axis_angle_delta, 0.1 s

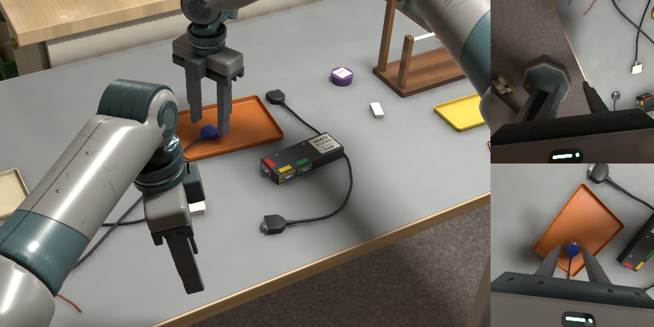R 665 -515 37, 0 0 -100, -97 24 0, 56. L 494 -94 142, -15 -9 -98, 55 -84 0, 54. Camera 183 463 860, 29 -70 -65, -92 -39 0

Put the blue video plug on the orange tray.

right position: 0.3 1.4 5.0; rotation: 0.34 0.94 -0.04 0.1
left position: 0.0 0.0 0.0; rotation: -0.67 -0.73 0.17 0.1
